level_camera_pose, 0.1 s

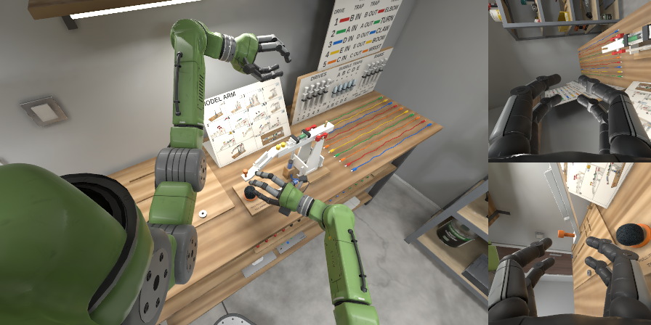R 45 585 419, -82 12 56, 23 97 12, 51, tips 18 -34 146, 18 33 146, -18 33 147, -18 -34 147. L 103 281 623, 90 34 27, -36 93 3, 26, tips 18 21 147, 18 -21 147, -18 -20 146, -18 21 147. Base. Head 29 49. Camera 766, 0 75 66, 100 0 0
R511646355418512556523597512051t500500500i500500500m500500500r500500500 L526570406590534527464593503026t500500500i500500500m500500500r500500500 B500500500 E500500

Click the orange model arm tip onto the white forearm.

R508647357418512556523597512051 Lt500499500i500501500r500499500 E501500
